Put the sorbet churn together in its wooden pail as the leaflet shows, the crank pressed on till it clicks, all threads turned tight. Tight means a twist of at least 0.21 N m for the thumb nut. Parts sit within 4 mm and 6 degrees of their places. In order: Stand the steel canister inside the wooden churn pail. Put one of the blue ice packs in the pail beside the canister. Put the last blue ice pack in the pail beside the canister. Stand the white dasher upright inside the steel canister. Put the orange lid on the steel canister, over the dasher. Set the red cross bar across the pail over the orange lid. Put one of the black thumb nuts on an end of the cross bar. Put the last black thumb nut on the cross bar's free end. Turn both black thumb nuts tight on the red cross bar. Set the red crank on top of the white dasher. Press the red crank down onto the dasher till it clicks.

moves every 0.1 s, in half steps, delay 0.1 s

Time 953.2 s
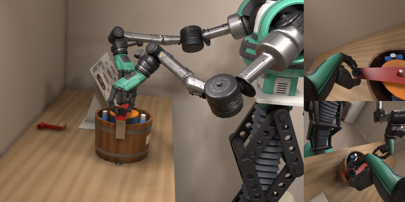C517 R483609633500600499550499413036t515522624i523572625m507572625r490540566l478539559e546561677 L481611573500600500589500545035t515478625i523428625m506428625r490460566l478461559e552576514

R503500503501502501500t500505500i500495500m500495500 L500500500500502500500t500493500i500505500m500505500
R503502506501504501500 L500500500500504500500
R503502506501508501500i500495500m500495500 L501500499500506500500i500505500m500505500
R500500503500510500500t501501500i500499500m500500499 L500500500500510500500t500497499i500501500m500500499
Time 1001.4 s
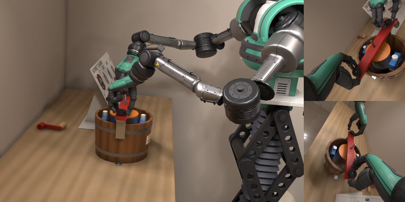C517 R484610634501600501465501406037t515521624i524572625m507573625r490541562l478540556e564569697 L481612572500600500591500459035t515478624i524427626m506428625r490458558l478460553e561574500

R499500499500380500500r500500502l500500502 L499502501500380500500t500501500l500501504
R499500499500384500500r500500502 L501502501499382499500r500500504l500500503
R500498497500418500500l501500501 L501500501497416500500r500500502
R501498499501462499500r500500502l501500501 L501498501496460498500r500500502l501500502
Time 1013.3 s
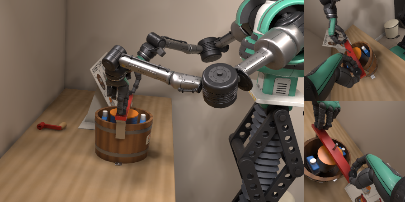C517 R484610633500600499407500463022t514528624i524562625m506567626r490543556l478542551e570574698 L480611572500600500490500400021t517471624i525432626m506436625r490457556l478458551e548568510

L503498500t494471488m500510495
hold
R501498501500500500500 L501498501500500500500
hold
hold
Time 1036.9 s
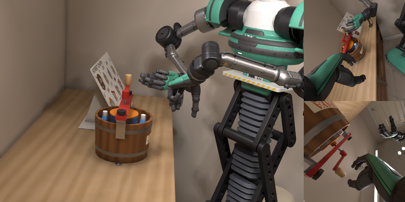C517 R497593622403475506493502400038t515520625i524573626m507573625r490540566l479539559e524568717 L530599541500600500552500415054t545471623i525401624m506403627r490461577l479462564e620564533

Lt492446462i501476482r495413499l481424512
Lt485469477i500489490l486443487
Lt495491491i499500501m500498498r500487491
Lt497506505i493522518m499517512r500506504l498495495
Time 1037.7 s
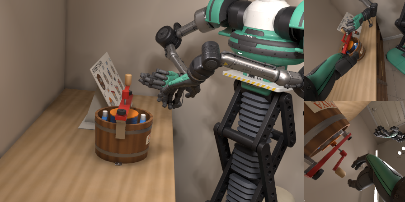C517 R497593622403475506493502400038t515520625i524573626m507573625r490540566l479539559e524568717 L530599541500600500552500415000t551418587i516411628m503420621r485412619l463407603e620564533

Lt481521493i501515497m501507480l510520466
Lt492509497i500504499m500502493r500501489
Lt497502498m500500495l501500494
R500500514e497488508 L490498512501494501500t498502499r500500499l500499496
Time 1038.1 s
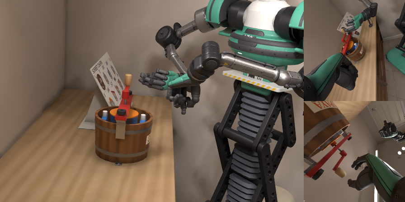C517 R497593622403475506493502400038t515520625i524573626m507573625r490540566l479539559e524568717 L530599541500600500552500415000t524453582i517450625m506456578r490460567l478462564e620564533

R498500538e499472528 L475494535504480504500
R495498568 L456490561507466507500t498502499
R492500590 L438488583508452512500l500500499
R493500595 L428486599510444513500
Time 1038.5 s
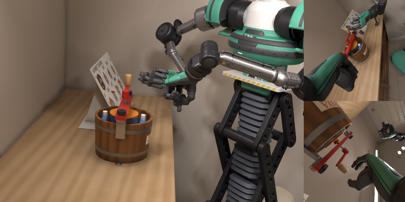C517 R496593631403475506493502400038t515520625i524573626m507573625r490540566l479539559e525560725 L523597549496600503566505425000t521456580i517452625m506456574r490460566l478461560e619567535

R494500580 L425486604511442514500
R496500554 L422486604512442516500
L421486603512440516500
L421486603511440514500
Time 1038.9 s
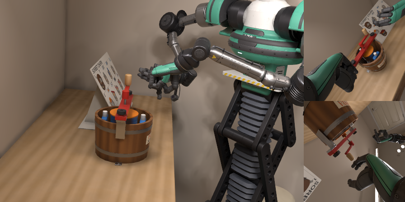C517 R495593645403475506494502400038t515520625i524573626m507573625r490540566l479539559e528553732 L509595568486599506587515452000t521456580i517452625m506456574r490460566l478461559e616571540

L422486604511440514500
L422488604509440516500
R500498503 L425488601509442516500
L437492587507450513500
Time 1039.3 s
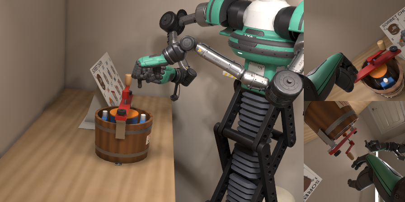C517 R495593645403475506493502400038t515520625i524573626m507573625r490540566l479539559e528553733 L491592591472596506596528498000t521456580i517452625m506456574r490460566l478461559e601578558

L453502564505462509500
L471518539503476506500e474498536
L487532515e491496505
L497532500e503500494
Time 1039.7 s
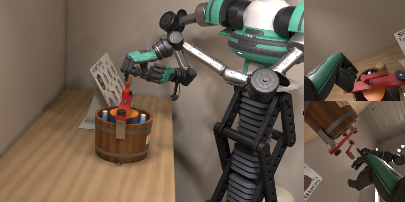C517 R495593646403475506493502400038t515520625i524573626m507573625r490540566l479539559e528552733 L483592603467594503593532520000t521456580i517452625m506456574r490460566l478461559e594579568

Le506504497
hold
L501500501
hold
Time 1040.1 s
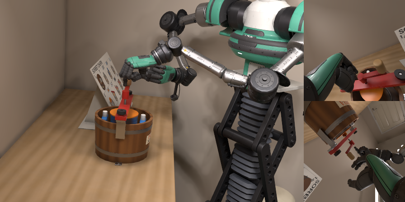C517 R495593645403475506493502400038t515520625i524573626m507573625r490540566l479539559e528553733 L482596603466594502592533521000t521456580i517452625m506456574r490460566l478461559e595579567

hold
L500500500
hold
hold
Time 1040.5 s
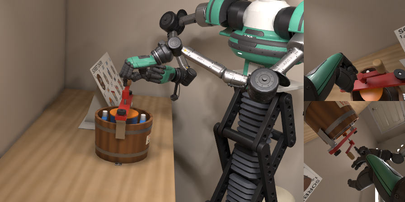C517 R495593645403475506493502400038t515520625i524573626m507573625r490540566l479539559e528552733 L482596603466594502592533521000t521456580i517452625m506456574r490460566l478461559e595579567

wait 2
L500500500
L504510499
L507522499
L507528499
L504526499
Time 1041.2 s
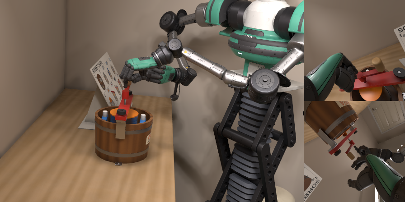C517 R495593645403475506493502400038t515520625i524573626m507573625r490540566l479539559e528552733 L483598603466594502592533521000t521456580i517452625m506456574r490460566l478461559e596580567

L501522499
L501522499
L500528497
L499532499500498497500i500501500
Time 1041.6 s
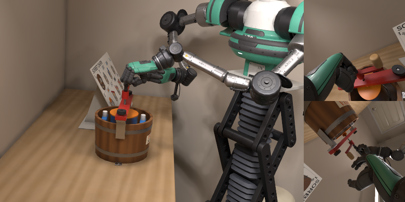C517 R496592645403475506493502400038t515520625i524573626m507573625r490540566l479539559e528552733 L484601603465593502592534520000t521456580i517450625m506456574r490460566l478461559e597581567

L497536497i500502499
L497540497
L497540497
L499542496
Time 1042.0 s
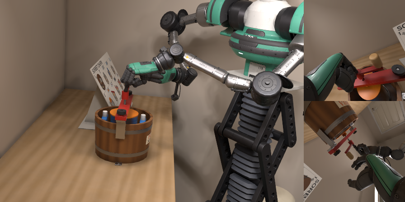C517 R496592645403475506493502400038t515520625i524573626m507573625r490540566l479539559e528552733 L483601603463593502591536521000t521456580i517452625m506456574r490460566l478461559e597582568

hold
hold
R500512511499504499500t500495500i500505500m500505500 L500520497
R508524526499506499500t500490500i500511500m500511500 L500500497
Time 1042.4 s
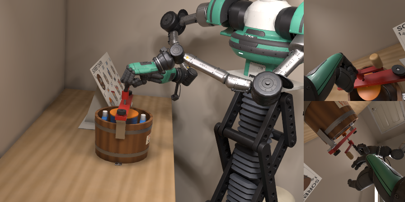C517 R496593646403475507492502400040t515519625i524574626m507574625r490540566l479539559e528553733 L484601603464593502591535521000t521456580i517452625m506456574r490460566l478461559e597582568

R513532537501510499500t500485500i500515500m500515500 L502476493
R517532541500510500500t500484500i500516500m500516500 L509454486
R523532544500512500500 L528442463i500499501
R526534545500512500500 L547446439e531492446
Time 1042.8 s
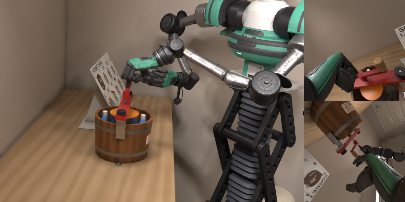C517 R499599653404476512487502401073t515503625i524591626m507591625r490540566l479539559e529554733 L484596601466594502592533521000t521456580i518455624m506456574r490460566l478461559e597581566

R524534543500512500500 L559452422e547494433
R523534542500512500500 L563454415i500498501
R519530537500510500500 L566456413
R515522530500508500500 L564456414
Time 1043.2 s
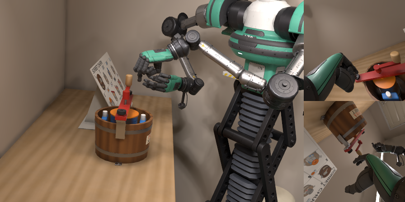C517 R504606662405476520479502402080t515499625i524594626m507594625r490540566l479539559e531557733 L496586585466594502592533521000t521456580i518452625m506456574r490460566l478461559e605580555

R508512517 L559458419
L553462428
L543470443
R500500500 L531478460500502500500
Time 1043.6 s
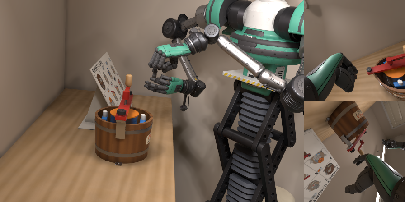C517 R505608666406476522477502403080t515499625i524594626m507594625r490540566l479539559e532559733 L509577568466594502592533522000t521456580i518452625m506456574r490460566l478461559e619577543

L516488479e520488484
hold
hold
hold
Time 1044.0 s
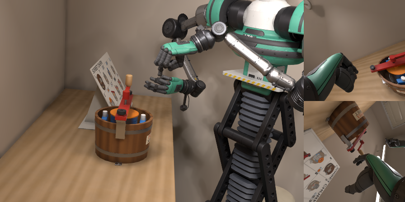C517 R505608666406476522476502403080t515499625i524594626m507594625r490540566l479539559e532559733 L511576565466594502592533521000t521456580i518452625m506456574r490460566l478461559e621575540

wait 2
L501500499
Lt500499508i499492502m500500504r500500501
L500500500t498508529i499473504m499496522r500501513l501502506
Lt496532542i501460503m498473543r499493537l500500526
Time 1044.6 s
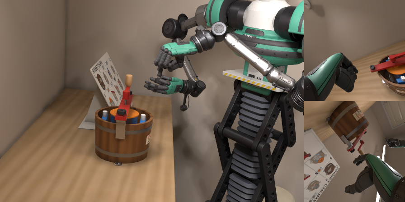C517 R505608666406476522476502403080t515499625i524594626m507594625r490540566l479539559e532559733 L511576565466594502592533521000t520456592i517442627m506456582r490461570l478462561e621575540

Lt495550533i503454498m498448544r498456553l497475546
Lt497545514i504468495m499445526r498439541l493440537
Lt498528500m500467506r499449516l494438515
Lm500484500r500473500l498463497
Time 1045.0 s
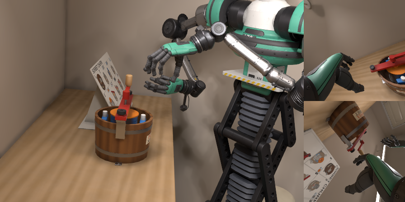C517 R505608666406476522476502403080t515499625i524594626m507594625r490540566l479539559e532559733 L511576565466594502592533521088t515505625i520400626m504403626r488412624l473421610e621575540

Lr500487498l501488495
Lm500496500l500494497
hold
hold
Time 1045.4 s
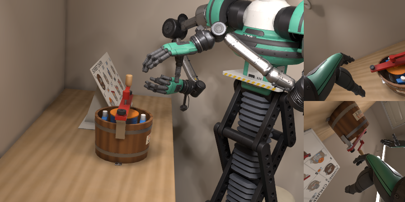C517 R505608666406476522476502403080t515499625i524594626m507594625r490540566l479539559e532559733 L511576565466594502592533521096t515512623i520398625m504394625r488393622l472396602e621575540

hold
hold
hold
hold
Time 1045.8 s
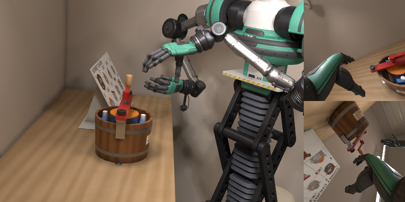C517 R505608666406476522476502403080t515499625i524594626m507594625r490540566l479539559e532559733 L511576565466594502592533521096t515512623i520398625m504394625r488393622l471395602e621575541

hold
hold
hold
hold
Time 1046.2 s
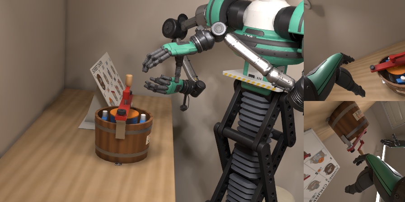C517 R505608666406476522476502403080t515499625i524594626m507594625r490540566l479539559e532559733 L511576565466594502592533521096t515512623i520398625m504394625r488393622l471395602e621575541

done
